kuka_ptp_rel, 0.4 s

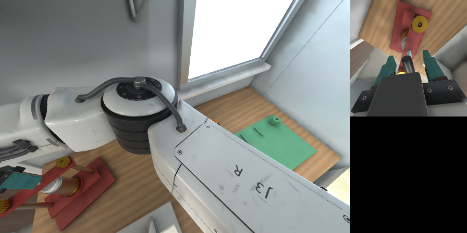R joints -31 84 -81 82 83 -98 134, 598 565 259, 0 0 -100, -37 -93 0, 60. Torso joints 524. Base. Head -6 54. Camera 514 188 585, 58 -6 -81, -10 -99 0

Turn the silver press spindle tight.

PTP_REL {A1 8.74, A2 -1.00, A3 0.33, A4 7.85, A5 0.15, A6 -1.22, A7 -1.06}
